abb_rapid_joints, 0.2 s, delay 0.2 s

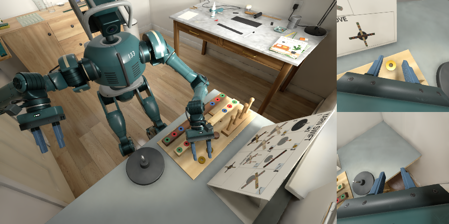R joints 106 77 -70 129 -104 93 59, 434 -333 254, 68 -12 -72, -18 -98 -1, 43. L joints 52 30 -44 94 -142 70 23, 631 137 47, 68 -25 -69, -34 -94 -1, 52. Torso joints 249. Base. Camera 849 -111 716, -58 27 -77, 48 88 -5
T_ROB_R: MoveAbsJ [105.5,77.0,-70.4,128.7,-104.0,93.2,58.6], vmax, fine, tool0;
T_ROB_R: g_MoveTo 42.5;
T_ROB_L: MoveAbsJ [51.7,29.6,-43.9,94.3,-142.1,70.3,23.1], vmax, fine, tool0;
T_ROB_L: g_MoveTo 52.3;
Set_torso [248.9];
Set_base [0.0,0.0,0.0];

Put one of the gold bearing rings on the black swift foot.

T_ROB_L: MoveAbsJ [50.7,29.6,-44.2,94.2,-143.1,69.5,23.7], vmax, fine, tool0;
T_ROB_L: g_MoveTo 40.2;
